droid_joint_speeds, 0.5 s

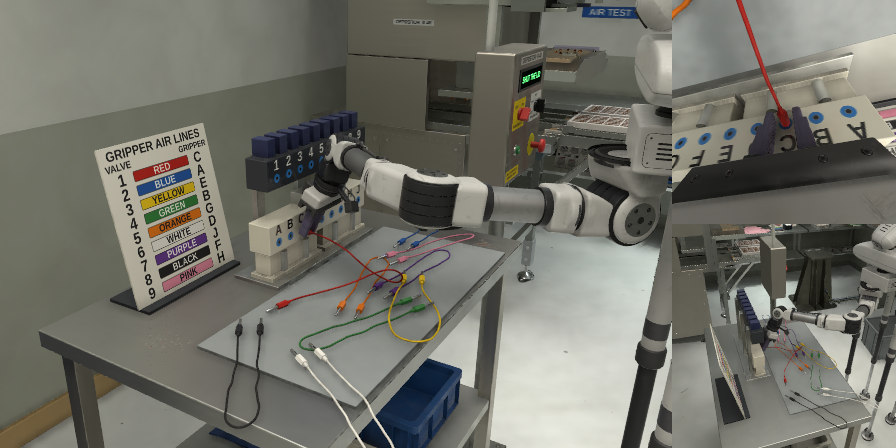R joints -36 97 91 89 -80 -69 -44, 887 -106 108, 42 -10 -90, 22 98 -1, 24. Torso joints 688. Base. Camera 347 1189 652, 32 -88 -35, -94 -34 0

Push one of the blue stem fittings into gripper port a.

[-0.10, 0.10, -0.08, 0.28, -0.01, -0.13, -0.30, 0.79, 0.001, 0.000, 0.000, 0.000]
